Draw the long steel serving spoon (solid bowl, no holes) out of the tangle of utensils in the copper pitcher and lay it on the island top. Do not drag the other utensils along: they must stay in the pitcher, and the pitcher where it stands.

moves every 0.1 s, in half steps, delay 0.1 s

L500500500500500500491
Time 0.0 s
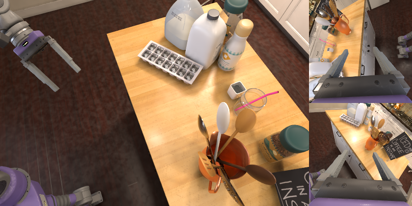C564 R478602218538558572592479468080e359597187 L433622328560564453421540453080e358594262

L507500496504502499500
L516502491510506497483
L530502487515508494500
L540502482520512490491
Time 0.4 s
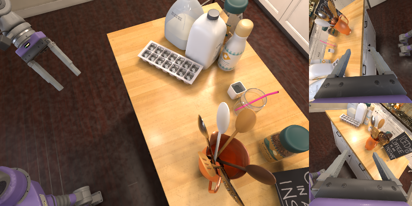C564 R478602218538558572592479468080e359597187 L437622326560566455420545459063e358594261

L549502477524514489500
L555502473526516490491
L557502473530518489500
L557502473530518487492
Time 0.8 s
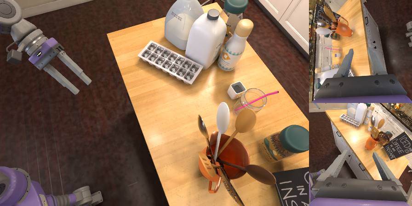C564 R478602218538558572592479468080e359597187 L449623321560570461421557480045e356594259

L557502475528516488500
L557502475530516487491
L559502474530518487500
L558502472528518488500
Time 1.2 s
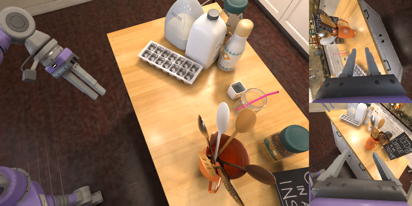C564 R478602218538558572592479468080e359597187 L462624315562572468426567504028e354594259

L557502473528516488500
L557500475529516485500
L557500475530518487500
L559500474530518487500
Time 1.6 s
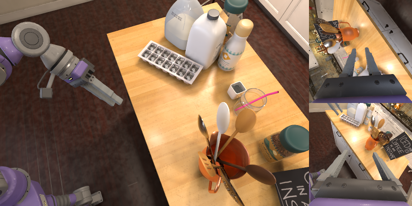C564 R477602218538558572592479468080e359597187 L475624309565572476434570529028e354594260

L558502472528516488500
L558502472528516488500
L558500472530518487500
L559500474530518487500
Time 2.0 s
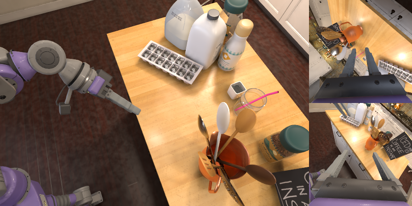C564 R478602218538558572592479468080e359597187 L488624303569570482446566553028e356594263

L559500474528516488500
L558500472528516488500
L558500472530518487500
L557500473530518487500
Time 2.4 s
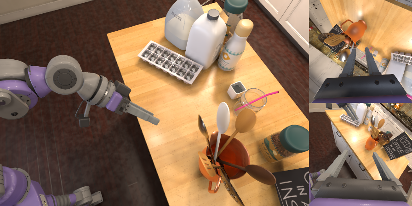C564 R478602218538558572592479468080e359597187 L501624297574567488461556573028e360595265

L558500472528518488500
L558500472528518488500
L555500473528516488500
L547500476524514489500
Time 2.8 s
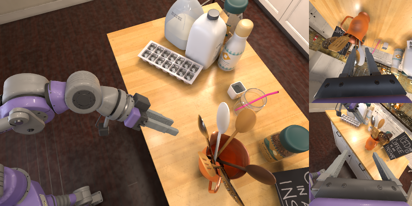C564 R478602218538558572592479468080e359597187 L514624291578562492476542588028e366596266

L538500480519510492500
L528500488513508494500
L517500493507506496500
hold
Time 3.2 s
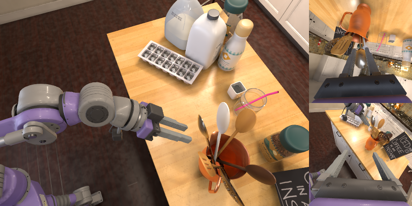C564 R478602218538558572592479468080e359597187 L520624288581559493484533593028e370597267

hold
L500500500
L515510500
L531522499502500499500
L545532497
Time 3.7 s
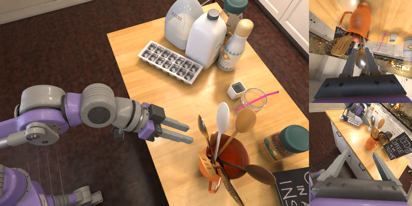C564 R477602218538558572592479468080e359597187 L522626287581559493484533593028e373598267

L551536495
L547532496
L537526497
L527520498
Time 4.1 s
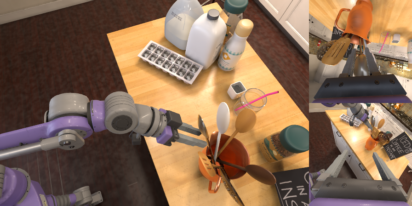C564 R478602218538558572592479468080e359597187 L533633287581559494484532593028e382601269

L518514499
L508508500
L502502499
hold
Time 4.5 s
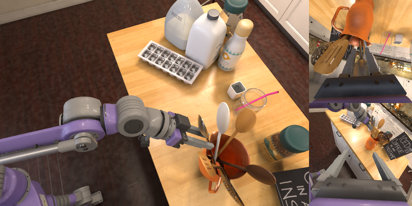C564 R478602218538558572592479468080e359597187 L536636286581559494484532593028e384602269

L500500500500500500472
L500500500
hold
hold
hold
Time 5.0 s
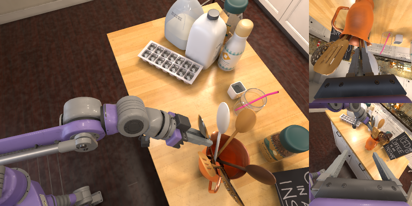C564 R478602218538558572592479468080e359597187 L536636286581559494484532593007e384602269

hold
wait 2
L495488506500502500500
L492472509
L487460512
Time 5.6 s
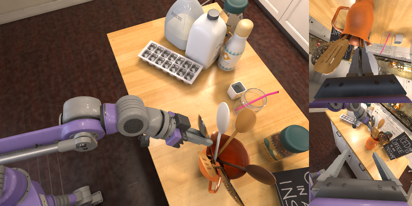C564 R478602218538558572592479468080e359597187 L536634287581558493485533593006e384602270

L481448514
L478436517
L475426520
L471420523
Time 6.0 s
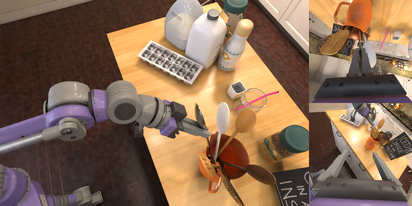C564 R478602218538558572592479468080e359597187 L531621290581559493485532593006e383601270

L471418523501500498500
L468418524501500496500
L463420523500500494500
L458422521502500491500
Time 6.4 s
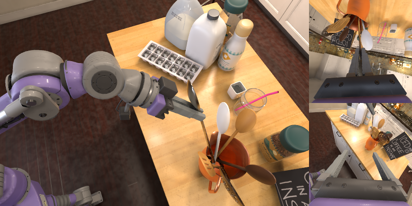C564 R478602218538558572592479468080e359597187 L524603296581558493485532594006e383602272

L454426520501500489500
L455434518502500491500
L461444516502500491500
L470458513500500494500
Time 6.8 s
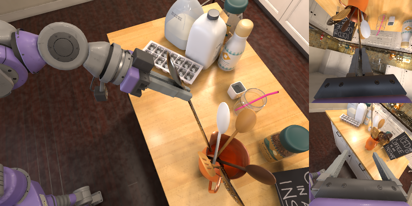C564 R477602218538558572592479468080e359597187 L514588300585552493488532594006e380600272

L479472508499500496500
L488486503
hold
hold
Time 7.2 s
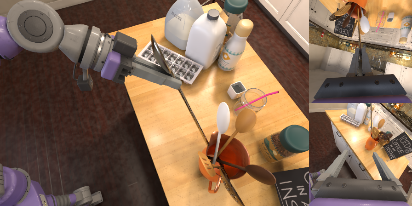C564 R478602218538558572592479468080e359597187 L510582302586550493488533594006e379600273

hold
L483502507498500501500
L463506515494498500500
L450512529486494502500
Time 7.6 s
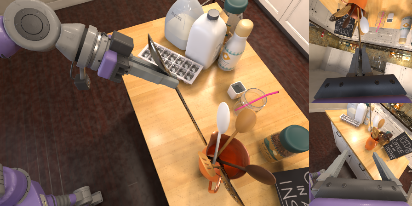C564 R478602218538558572592479468080e359597187 L507583303587550493488535593006e374598271

L446520541478490504500
L455530551473488506500
L467538556468488505500
L476544559468486505500
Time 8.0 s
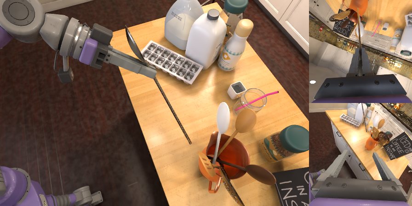C564 R478602218538558572592479468080e359597187 L497589314586551489479552583006e366596269

L481546562469486507500
L488550564467486510500
L495554566467484508500
L500558565467484508500
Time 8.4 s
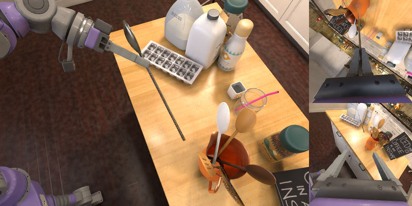C564 R478602218538558572592479468080e359597187 L494600328584552486468570564006e368597272

L502560564469486509500
L508560560469486509500
L511560559467484510500
L514560554467484510500
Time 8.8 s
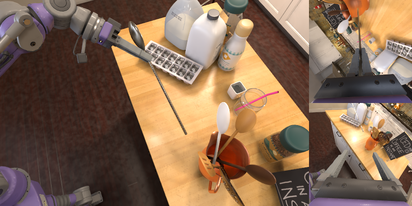C564 R478602218538558572592479468080e359597187 L495614341583554482457580541006e374600280

L517562549469486509500
L519560544469486509500
L522560539470484511500
L522558533470484511500
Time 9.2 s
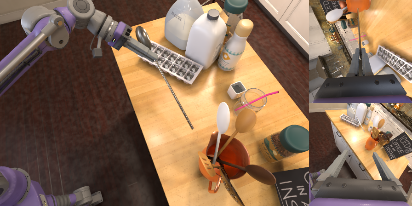C564 R478602218538558572592479468080e359597187 L500628352581555478447584515006e380605289

L524556526470484511500
L525556520470484511500
L525554513470484511500
L523552506470484513500
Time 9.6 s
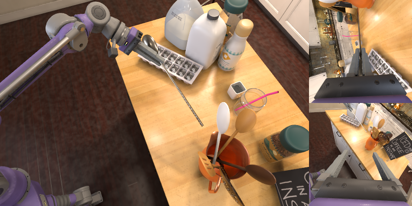C564 R478602218538558572592479468080e359597187 L505640356579556475440579488006e386611295

L523550499470484513500
L523548493470484513500
L522546489470484513500
L522544483470484513500
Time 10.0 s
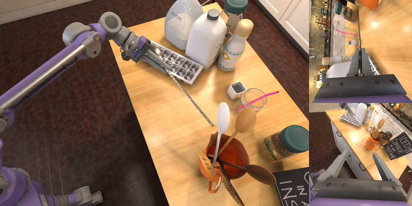C564 R478602218538558572592479468080e359597187 L510651355577558472436567463006e390615298

L520542477470482513500
L517542472473482514500
L516542468473484514500
L515540466471484515500
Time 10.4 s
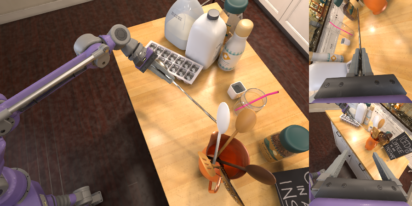C564 R478602218538558572592479468080e359597187 L514661349574559469436550442006e393616297

L514538464471484515500
L513540461473482514500
L511540461473482514500
L508540462474484516500
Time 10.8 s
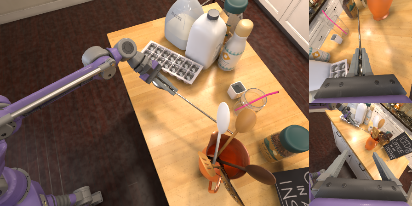C564 R478602218538558572592479468080e359597187 L517670341572560466441528425006e394616295

L506542465474484516500
L505544469475484516500
L504546472477486513500
L502552479482488510500
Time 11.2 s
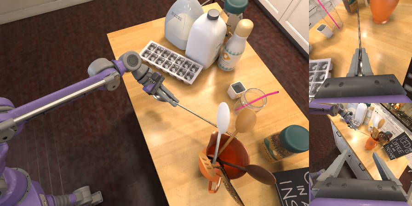C564 R478602218538558572592479468080e359597187 L519680334570561463449506414006e396617294

L500558487490492507500
L500552494
L499542498
L500530500
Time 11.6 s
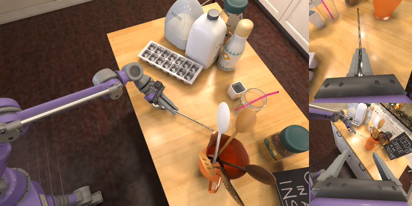C564 R478602218538558572592479468080e359597187 L519691332569562462452501413006e398619295

L500520500
L500510500
hold
hold
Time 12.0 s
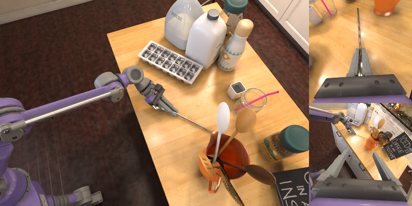C564 R478602218538558572592479468080e359597187 L519694332569562462451501413006e399620296

hold
L500500500498500501521
hold
hold
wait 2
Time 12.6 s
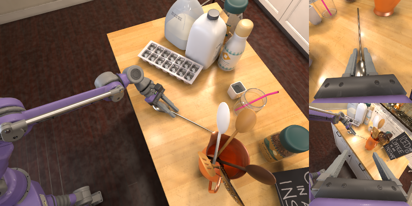C564 R478602218538558572592479468080e359597187 L519694332569561462451500413027e399620296

hold
L494492502
L487478506
L481460512
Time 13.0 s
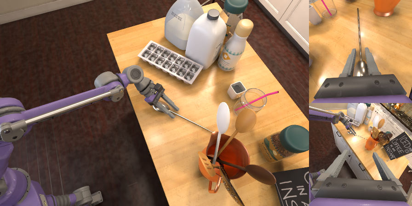C564 R478602218538558572592479468080e359597187 L518692332569561462451500413027e398619296

L471444515
L464432519
L459424523
L461424522
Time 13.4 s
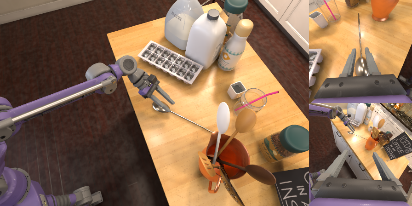C564 R478602218538558572592479468080e359597187 L511679336569562462451500413027e392613294

L464432519
L473446514
L480462510
L489478505500500500500
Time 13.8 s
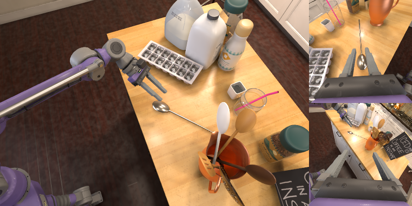C564 R477602218538558572592479468080e359597187 L504666340569562462451500413027e387610292

L497492503
hold
hold
hold
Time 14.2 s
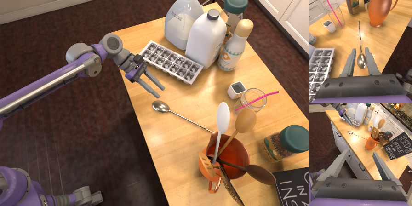C564 R478602218538558572592479468080e359597187 L503664340569562462452500413027e387609292

hold
hold
hold
hold
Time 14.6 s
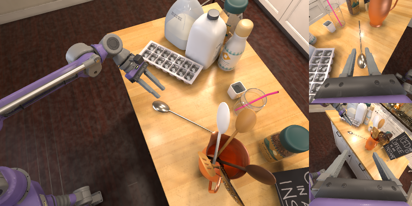C564 R478602218538558572592479468080e359597187 L503664340569562462452500413027e387609292

hold
hold
hold
hold
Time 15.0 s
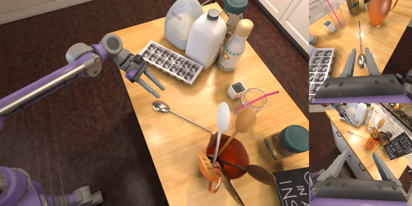C564 R478602218538558572592479468080e359597187 L503664340569562462452500413027e387609292

done
